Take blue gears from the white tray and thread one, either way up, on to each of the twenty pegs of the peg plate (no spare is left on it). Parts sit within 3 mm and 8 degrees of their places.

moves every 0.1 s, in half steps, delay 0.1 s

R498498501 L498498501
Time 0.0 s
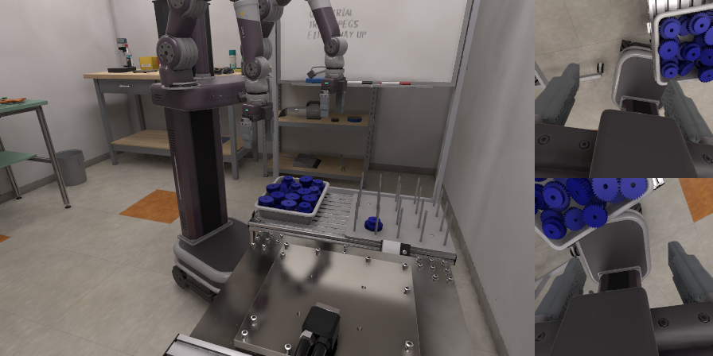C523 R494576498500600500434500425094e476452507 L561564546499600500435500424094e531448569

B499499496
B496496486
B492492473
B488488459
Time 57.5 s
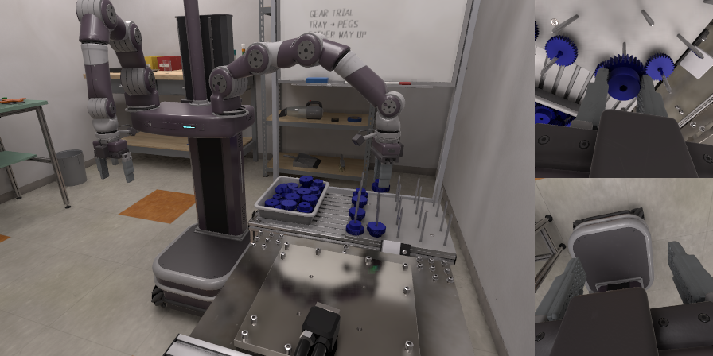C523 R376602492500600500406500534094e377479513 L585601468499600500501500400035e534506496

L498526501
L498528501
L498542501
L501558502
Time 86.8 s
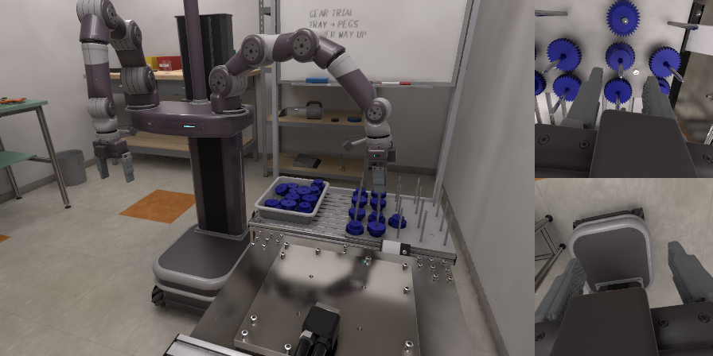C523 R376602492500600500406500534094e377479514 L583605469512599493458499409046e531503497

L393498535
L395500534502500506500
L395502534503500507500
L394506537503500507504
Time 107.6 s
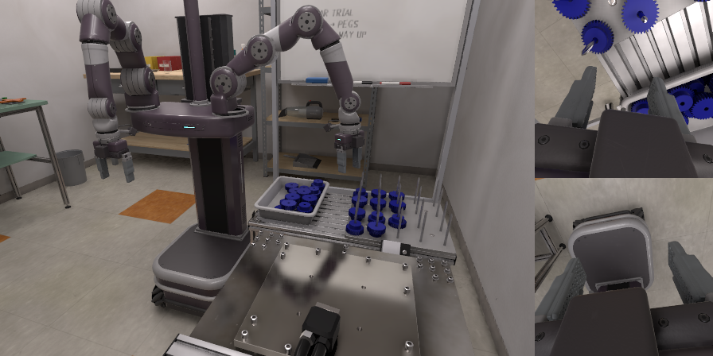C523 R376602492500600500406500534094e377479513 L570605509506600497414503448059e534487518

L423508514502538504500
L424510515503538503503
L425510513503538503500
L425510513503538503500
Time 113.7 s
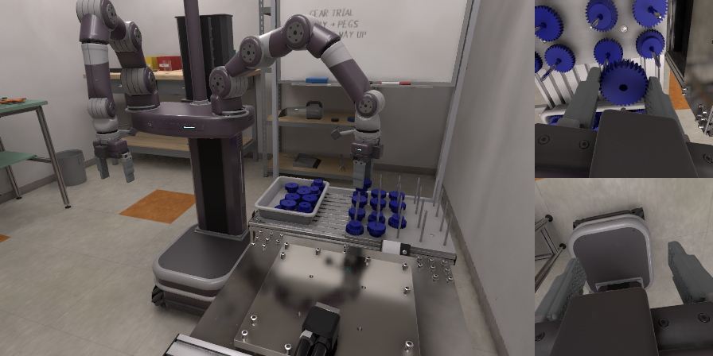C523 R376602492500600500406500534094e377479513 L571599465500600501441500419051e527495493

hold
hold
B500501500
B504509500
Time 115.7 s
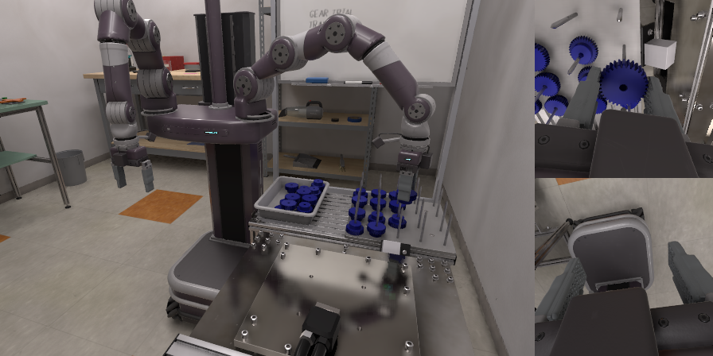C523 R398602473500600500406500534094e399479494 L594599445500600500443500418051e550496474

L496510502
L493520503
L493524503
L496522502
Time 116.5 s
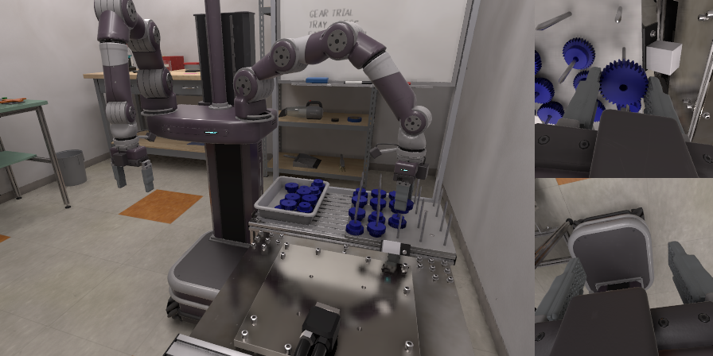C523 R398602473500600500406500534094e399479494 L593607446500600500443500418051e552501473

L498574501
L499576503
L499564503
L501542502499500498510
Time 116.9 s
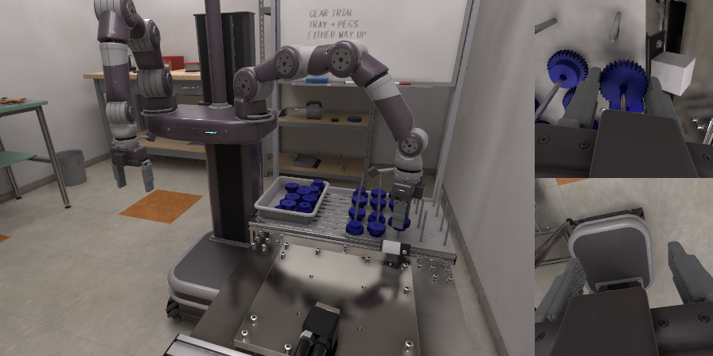C523 R398602473500600500406500534094e399479494 L593622445500600500443500418051e555513471

L500518500499500498509
L498504501
hold
hold
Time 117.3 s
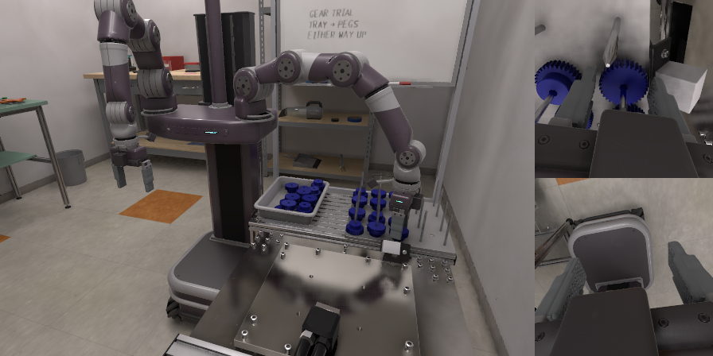C523 R398602473500600500406500534094e399479494 L593628445500600500443500418060e555518470

hold
L499472503
L499444503
L496416502
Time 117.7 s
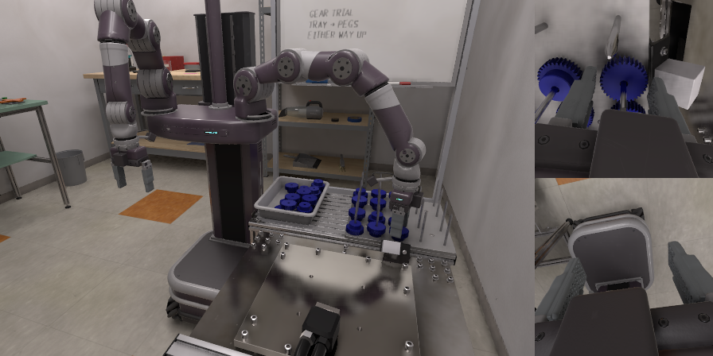C523 R398602473500600500406500534094e399479494 L593625445501600500443500418060e555516471

L491404504501498502500
L478414509501492502500
L462438518501484502500
L443464525500474500500
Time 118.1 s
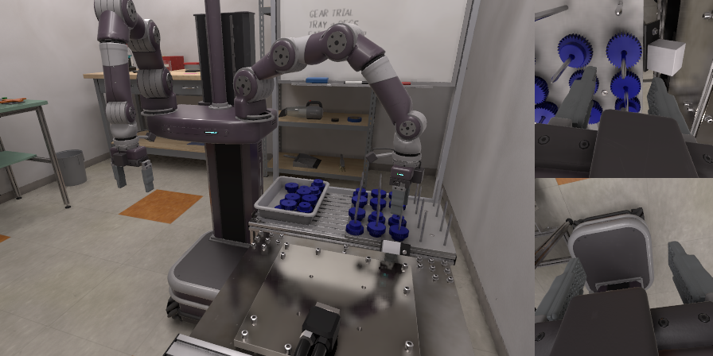C523 R398602473500600500406500534094e399479494 L591608447501600500446500416060e551501473

L428482531501466502500
L421492534501464502500
L417496536501464502500
L416498536501462502500
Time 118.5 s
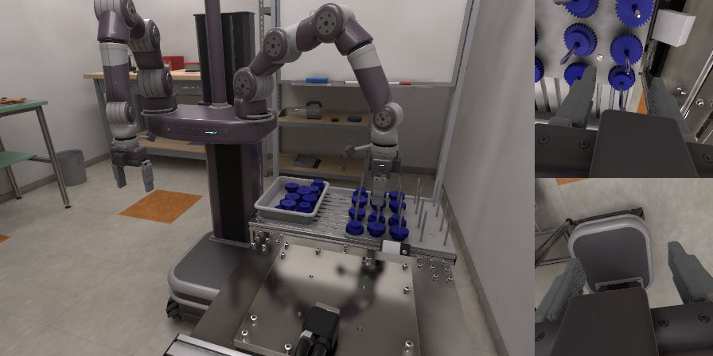C523 R398602473500600500406500534094e399479494 L576605453501600500467500406060e545490475

L416498536501462502500
L417498536499464503500
L417498536498464501500
L417498536500462500500
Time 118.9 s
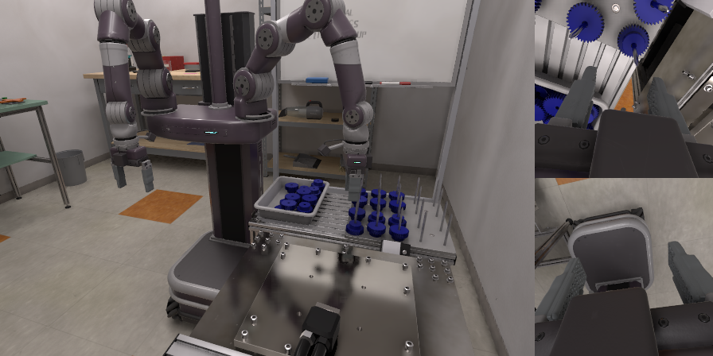C523 R398602473500600500406500534094e399479494 L559605460500600500493500400060e538483477

L416498536501462502500
L417498536501464502500
L417498536499464503503
L417498534499464503500
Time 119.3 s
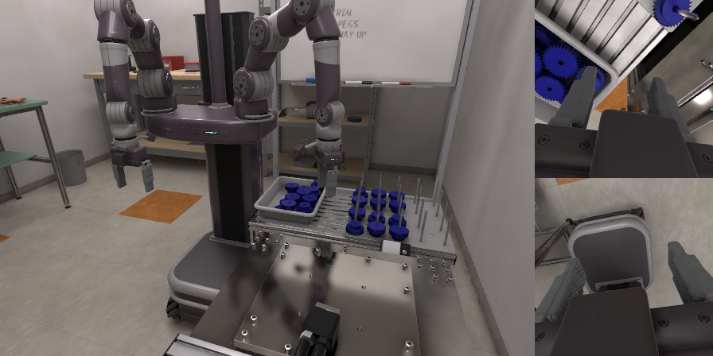C523 R398602473500600500406500534094e399479494 L542604467501600500520500402061e531479477

L417498536501464502500e465492495
L417496536501464502500e463494494
L421496534500464500500e461494491
L430498530498468501500
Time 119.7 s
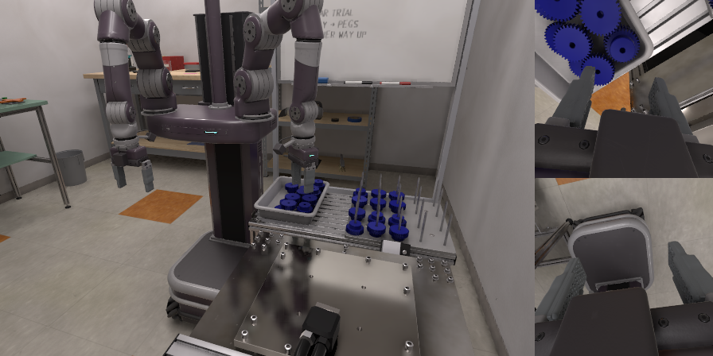C523 R398602473500600500406500534094e399479494 L525604474500600500545500411063e524477476

L447498523499476503500
L469498513499488503500
hold
hold
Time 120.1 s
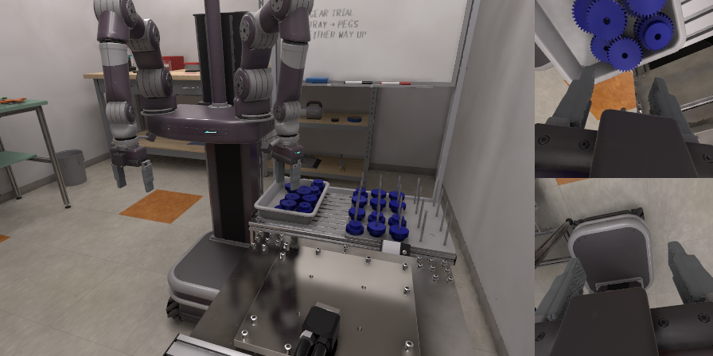C523 R398602473500600500406500534094e399479494 L516604478500600500558500418063e518477474

hold
L500520500
L503540501500500500497
L503554501
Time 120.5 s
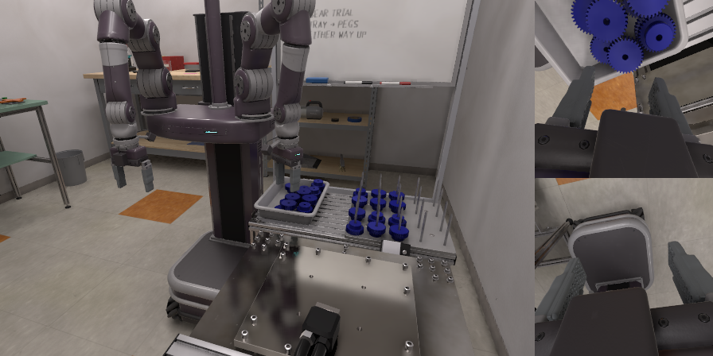C523 R398602473500600500406500534094e399479494 L516607478500600500558500418060e519478473

L504556500
L503548501
L501536502
L499528503
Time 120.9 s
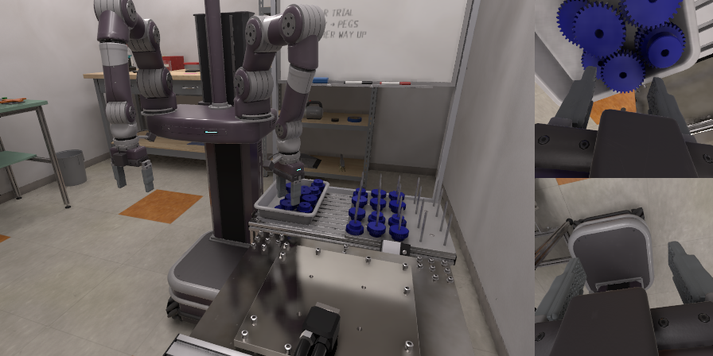C523 R398602473500600500406500534094e399479494 L516618478500600500558500418060e524491467

L498526501
L498516501
hold
hold
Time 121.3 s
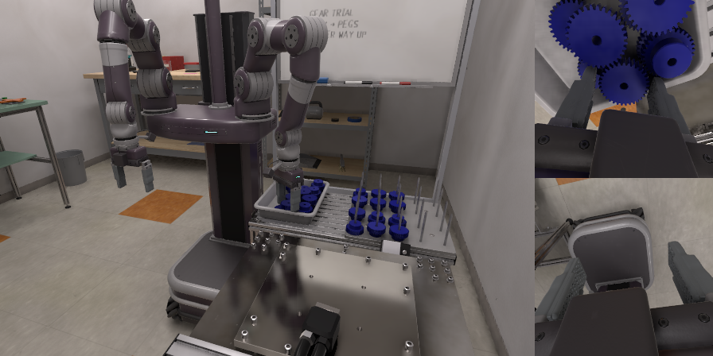C523 R398602473500600500406500534094e399479494 L516622478500600500558500418060e526497464

L501498502500500500483
hold
hold
L498498501
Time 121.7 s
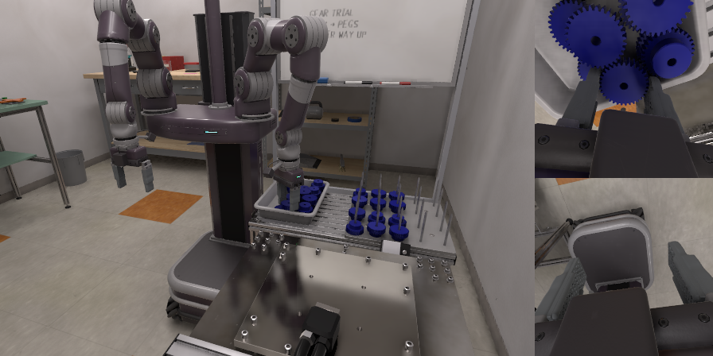C523 R398602473500600500406500534094e399479494 L516622478500600500558500418051e526497464

hold
hold
hold
L498476501
L502452499
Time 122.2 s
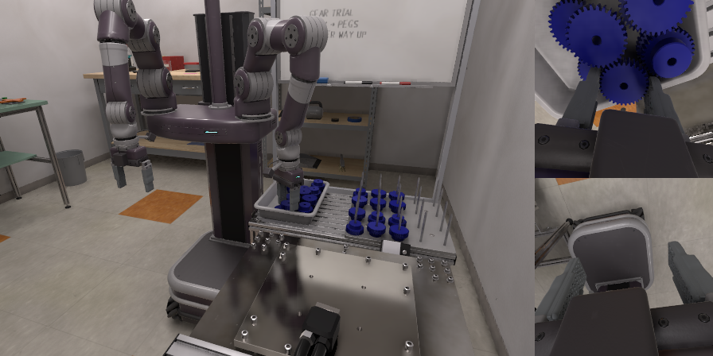C523 R398602473500600500406500534094e399479494 L516622478500600500558500418051e526497464

L517434495500502500500
L538432488500504500500
L565446474502508499500
L585464465502510499500
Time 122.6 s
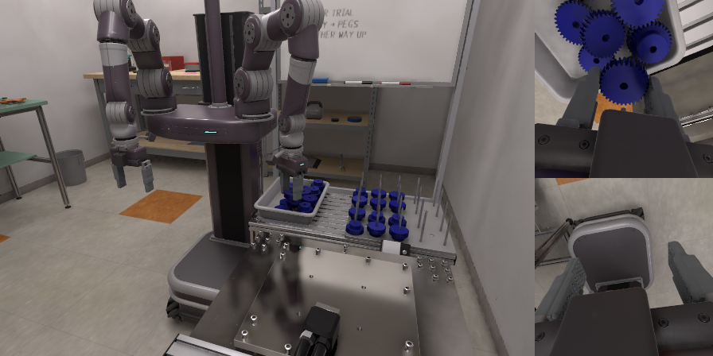C523 R398602473500600500406500534094e399479494 L520611476500600499556499417051e524484471

L594472461500510500500
L596470461500510500500
L594470461500510500500
L595472463499510498500
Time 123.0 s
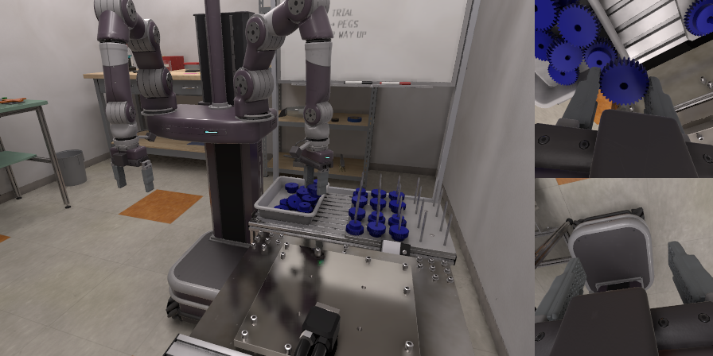C523 R398602473500600500406500534094e399479494 L539604468500600500550500414051e529478477

L597480463499510498500
L599488462501512497500
L599494462501512497500
L599496462498510496500
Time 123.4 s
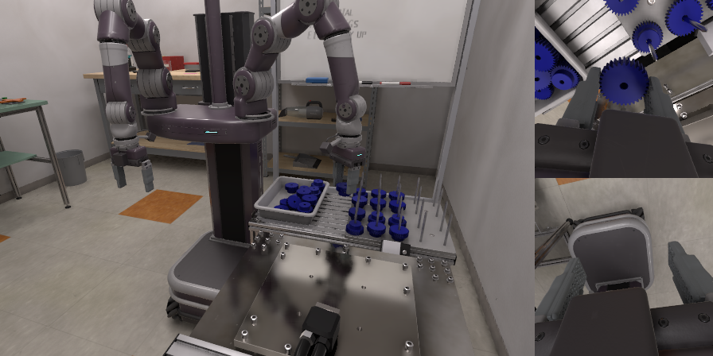C523 R398602473500600500406500534094e399479494 L559600460499600500543501410051e535480478

L599498462498510496500
L598498460498510496500
L598498460500510496500
L598498460500510496500
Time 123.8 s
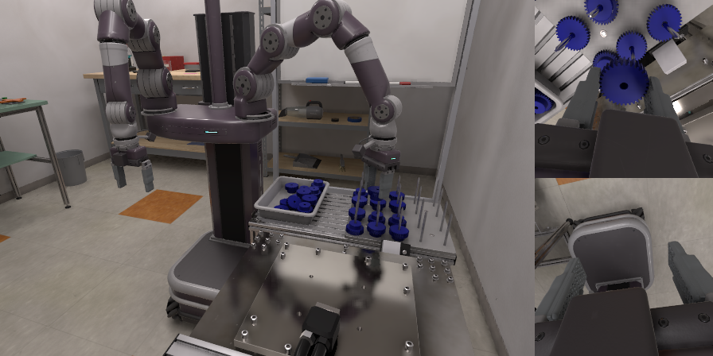C523 R398602473500600500406500534094e399479494 L579600452500600500536500407051e544488476

L596498461498512496500
L593498462498510496500
L576498469498508496500
L554498479499506498500
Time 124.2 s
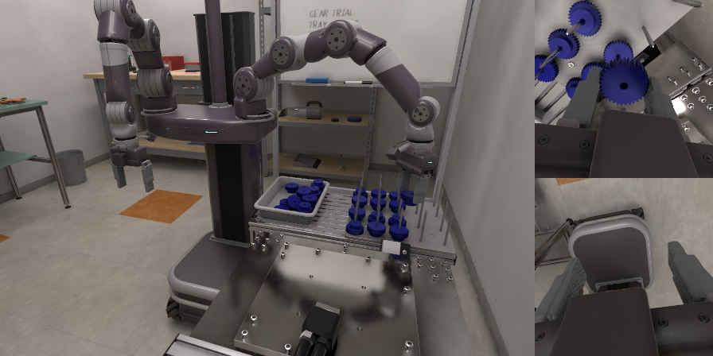C523 R398602473500600500406500534094e399479494 L600600443501600500529500404051e552501474

L528498488
L509498496
L500498500499500498500
L499498503
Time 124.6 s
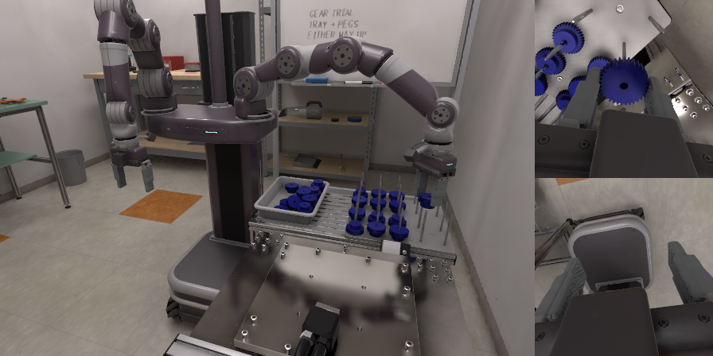C523 R398602473500600500406500534094e399479494 L607601440502600500527500404051e555509473

L499500503
L499510503502500499500
L498520501
L498526501
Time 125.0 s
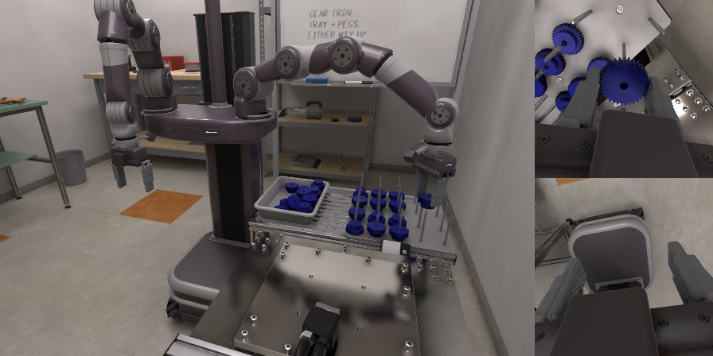C523 R398602473500600500406500534094e399479494 L607601440502600501527500404051e555509472

L498528501
L498542501
L498558501
L498578501
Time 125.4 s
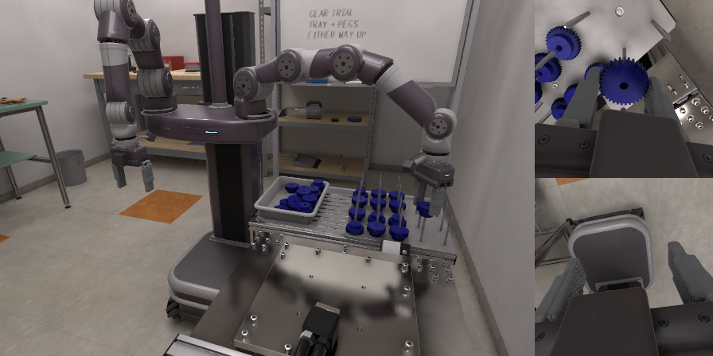C523 R398602473500600500406500534094e399479494 L607609440502600501527500404051e556515472

L500586500
L499574503
L499550503499500498510
L500522500499500498508
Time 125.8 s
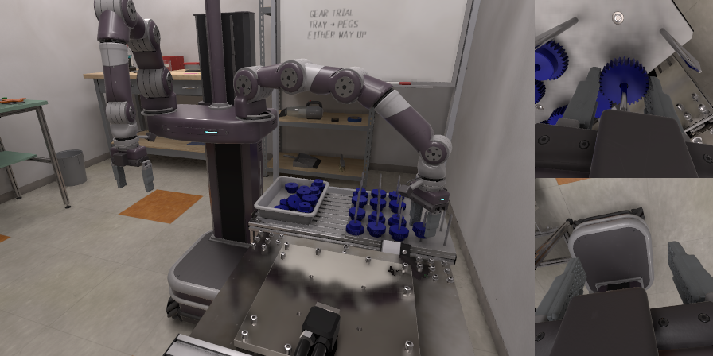C523 R398602473500600500406500534094e399479494 L607625440502600501527501404051e557529471

hold
hold
L499498503
L499498503
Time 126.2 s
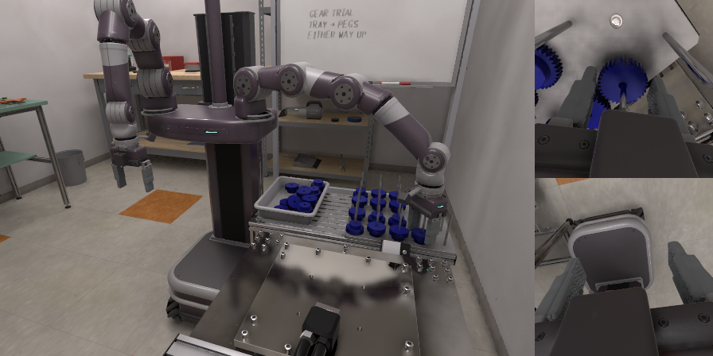C523 R398602473500600500406500534094e399479494 L607628440502600501527501404059e557532470

hold
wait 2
L498470501
L499438503
L496408506
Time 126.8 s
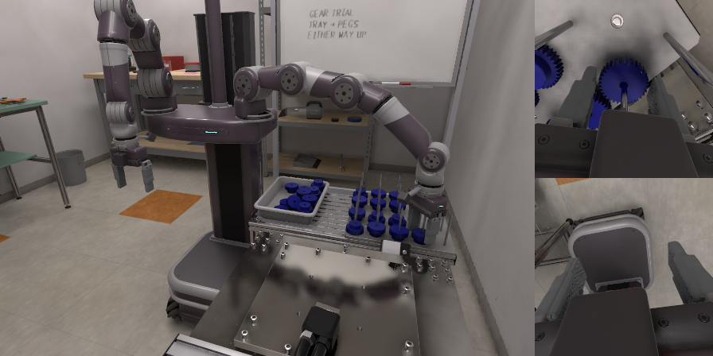C523 R398602473500600500406500534094e399479494 L607627440502600501527501404059e557530471

L490398513
L473412538501502502500
L452440566501504502497
L437468586501506502500
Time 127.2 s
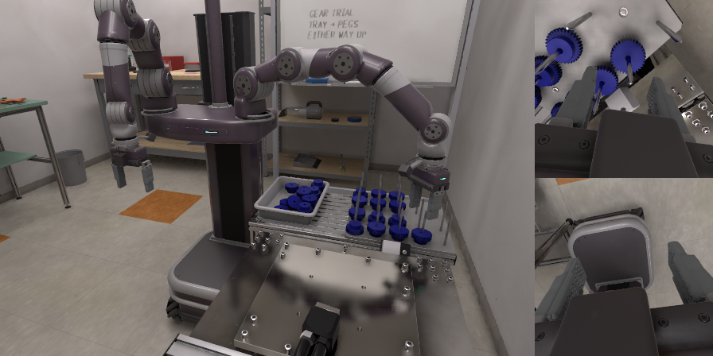C523 R398602473500600500406500534094e399479494 L605609443503600501526500403059e555511473

L432486595501506502500
L430496595502506504500
L430498595502506504497
L431498597
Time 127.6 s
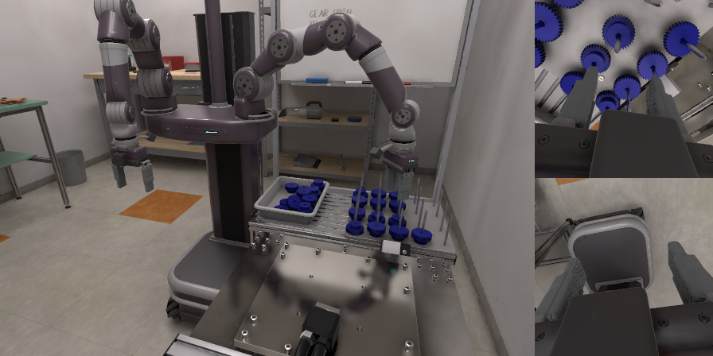C523 R398602473500600500406500534094e399479494 L592605461503600500522499402056e551493482

L431498597501504502500
L429498598501506502500
L430500595501506502497
L428500596501506502500
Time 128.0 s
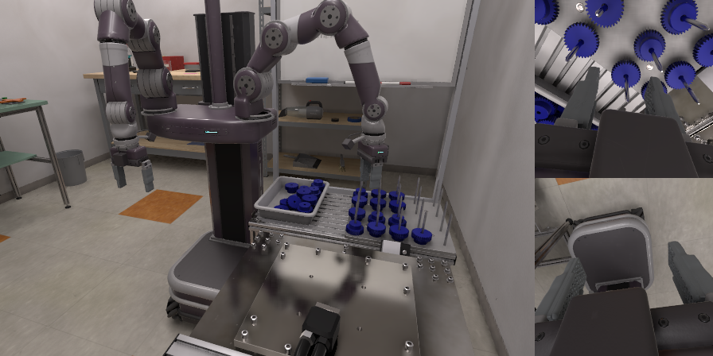C523 R398602473500600500406500534094e399479494 L578604480502600500518499402053e547485492

L430498595503506503500
L429498598503506503500
L431498597501506502496
L430498595501506502500
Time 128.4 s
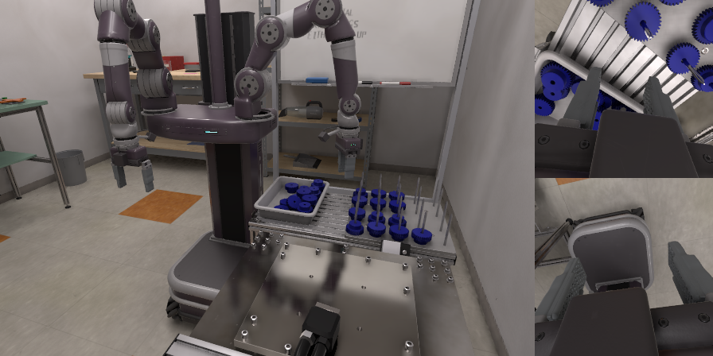C523 R398602473500600500406500534094e399479494 L564604500501600500514500401050e544480503

Re499500498 L433498592501506502500e476492567
Re498500496 L442500577e471498558
L457500558501502502500
L477498532
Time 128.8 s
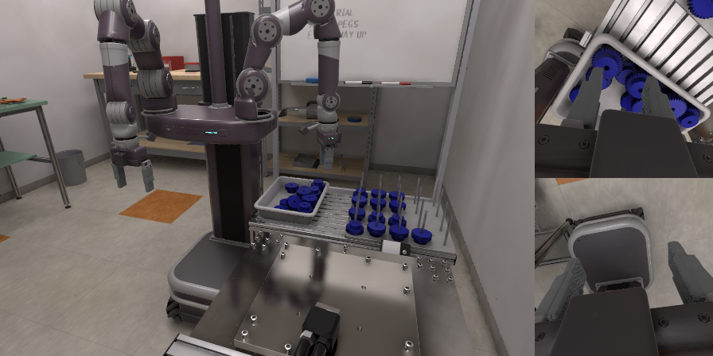C523 R398602473500600500406500534094e399479494 L550604517501600500510500401046e539478517

L490498513
hold
hold
L498518501
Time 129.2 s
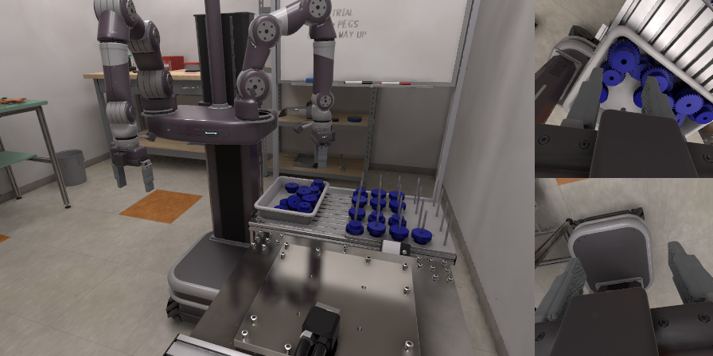C523 R398602473500600500406500534094e399478494 L547604521500600500510500400046e538477520

L496540500500502500497
L494554501
L494554501
L496546500
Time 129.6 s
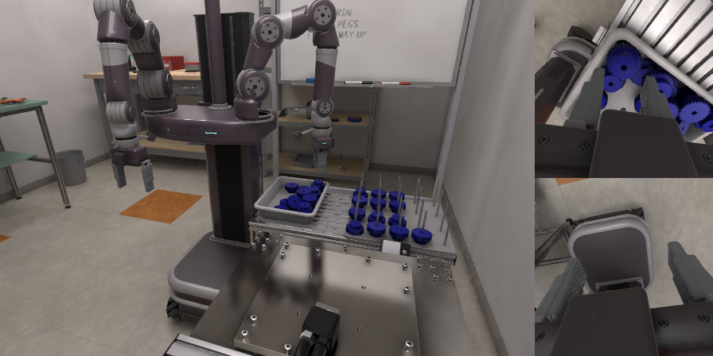C523 R398602473500600500406500534094e399478494 L547611521500600500509500400043e543484520

L497536499
L498528501
L496526502
L498516501
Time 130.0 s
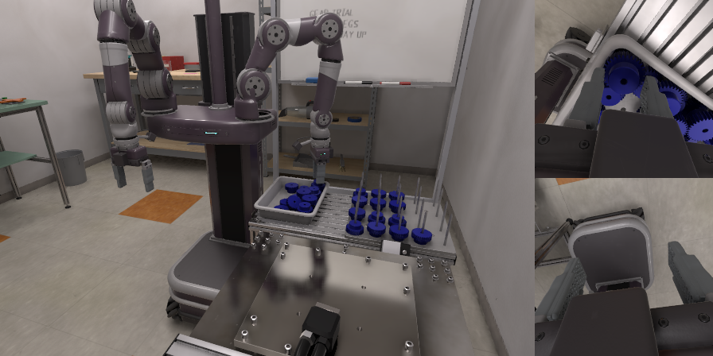C523 R398602473500600500406500534094e399478494 L546620521500600500509500400043e548493521

hold
hold
L500498500500500500482
L500498500
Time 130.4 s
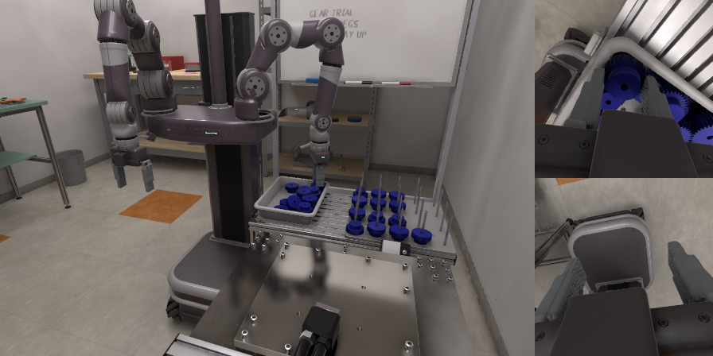C523 R398602473500600500406500534094e399478494 L546622521500600500509500400043e549495521

hold
hold
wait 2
L498474501
L501450497
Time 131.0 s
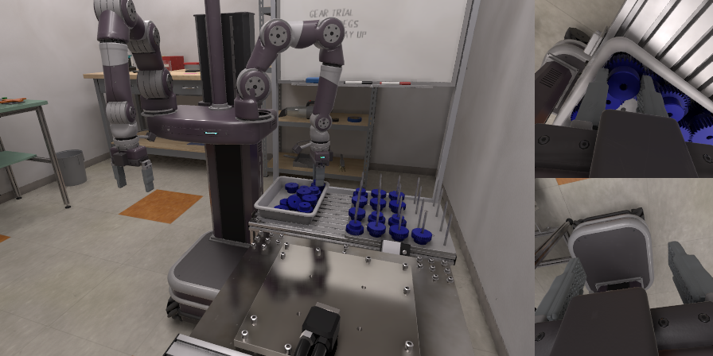C523 R398602473500600500406500534094e399478494 L546622521500600500509500400035e549495521

L517432484e471434478
Re501504506 L537428464500502500500e482434462
L558436447500504500500
L568452436498506501500
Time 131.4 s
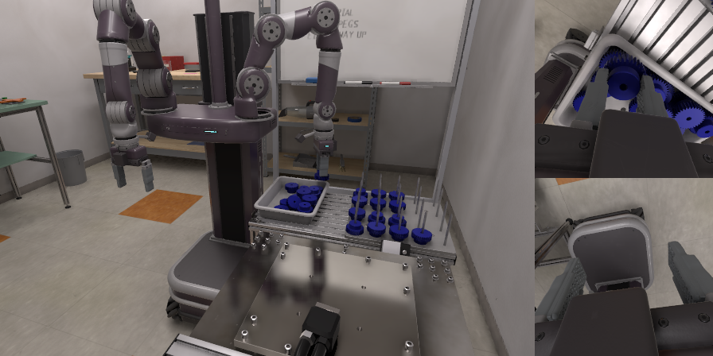C523 R398602473500600500406500534094e399478494 L550610518501600500508500400035e544483517

L578458427500508500500
L578464423499506498500
L578478423497506499500
L580488422497506499500
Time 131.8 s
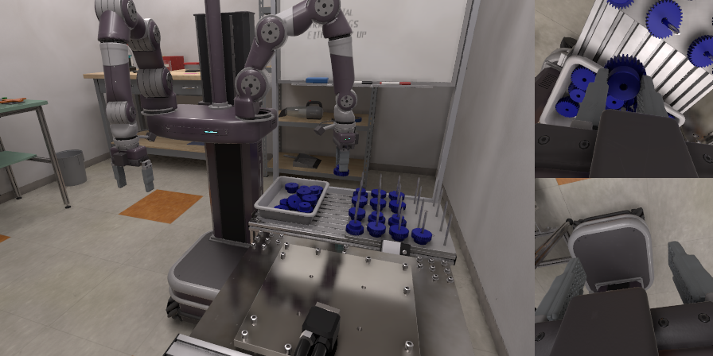C523 R398602473500600500406500534094e399479495 L566601504500600501504501400035e543478506

L582496421497506499500
L582498421499506498500
L582498423499506498500
L582498423499506498500
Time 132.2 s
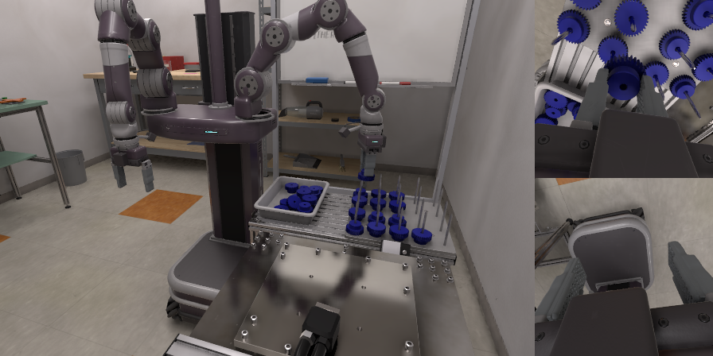C523 R398602473500600500406500534094e399479495 L583600488500600501500501400035e548483497

Re501500502 L582498423497506497500e535544461
L582500421497508497500
L580500424499508498500
L576500428499506498500
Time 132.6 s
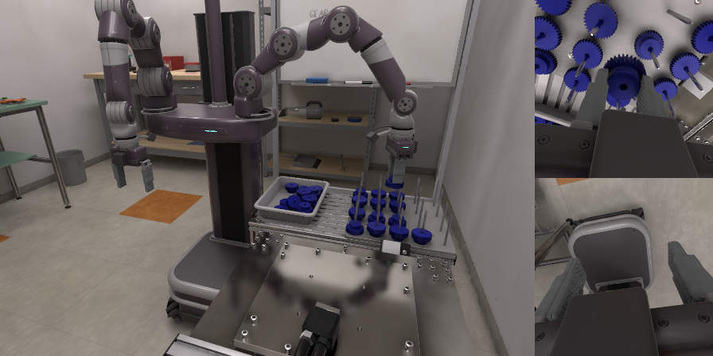C523 R398602473500600500406500534094e399479495 L600600472501600500496500400035e555492489

L563498440498504496500
L546498456
L525498476499502498500
hold
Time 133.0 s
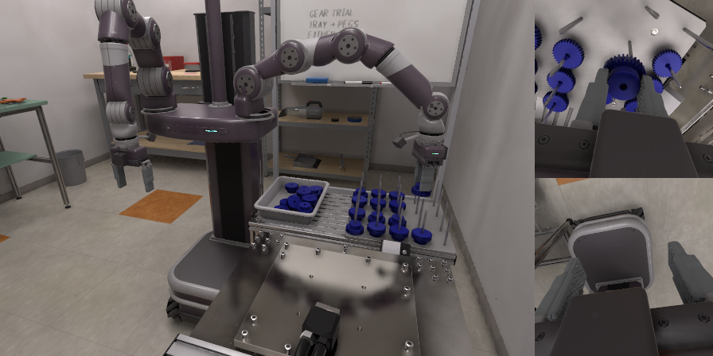C523 R398602473500600500406500534094e399479495 L613600460501600500493500400035e559504483

hold
L498498501
L498500501
L498510501498500496500
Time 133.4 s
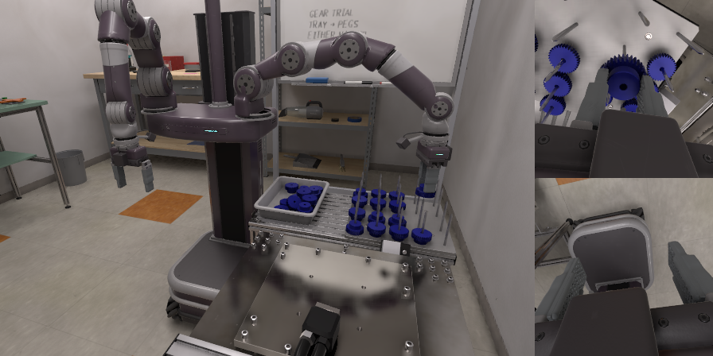C523 R398602473500600500406500534094e399479495 L614600459502600500492500400035e560506483

L496520502499500494500
L496524502
L498528501
L500542500
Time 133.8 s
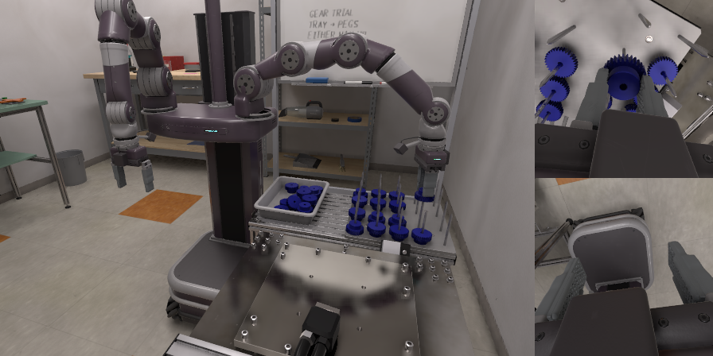C523 R398602473500600500406500534094e399479495 L614604459504600500492500400035e560507482

L498560501
L498578501
L498586501
L500572500
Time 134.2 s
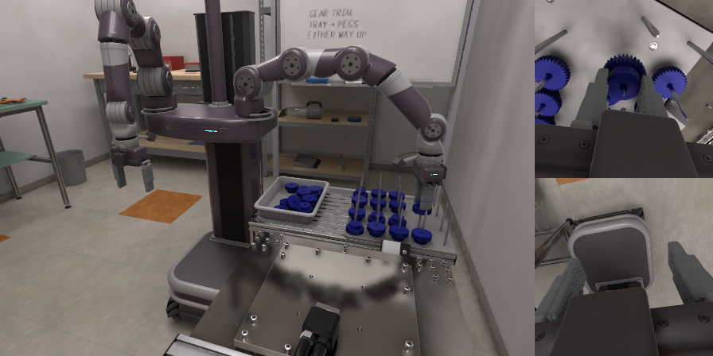C523 R398602473500600500406500534094e399479495 L614616458504600500492500400035e561516481

L498550501499500498510
L498522501499500498507
hold
hold
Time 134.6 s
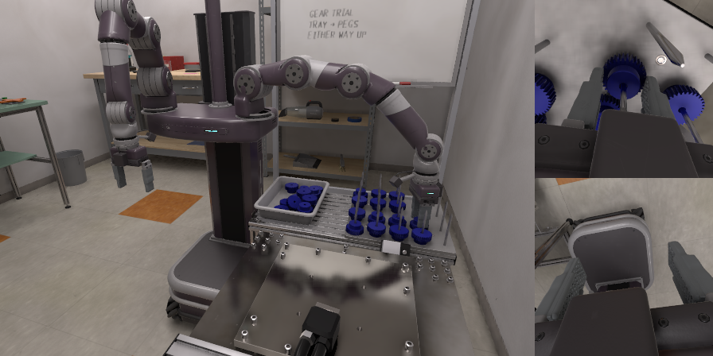C523 R398602473500600500406500534094e399479495 L614628458504600500492500400042e562526481

hold
hold
L499472503
L499442503
L496412502
